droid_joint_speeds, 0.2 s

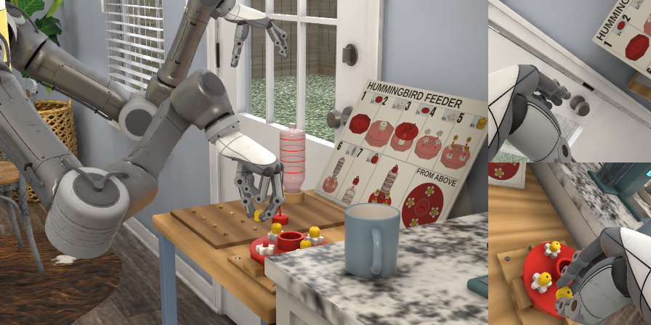R joints 29 49 -37 127 22 -112 90, 571 -314 99, 0 1 -100, 77 -64 -1, 10, tips 16 35 134, 26 61 135, 7 61 135, -11 46 60. L joints 54 1 -1 105 -16 -111 -2, 698 212 312, 18 26 -95, -98 3 -18, 104, tips 9 10 133, 25 -112 135, 6 -113 135, -11 -113 131. Torso joints 725. Base. Camera 280 -1519 508, 21 95 -25, 98 -22 -1

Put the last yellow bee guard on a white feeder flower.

[-0.17, 0.17, 0.21, -0.12, 0.05, 0.00, 0.16, 1.00, 0.000, 0.000, 0.000, 0.000, 0.000, 0.000, 0.000, 0.000, 0.000, 0.000, 0.000, 0.000, 0.00, 0.00, 0.00, 0.00, 0.00, 0.00, 0.00, 0.00, 0.000, 0.000, 0.000, 0.000, 0.000, 0.000, 0.000, 0.000, 0.000, 0.000, 0.000, 0.000, 0.000, 0.000, 0.000, 0.00]
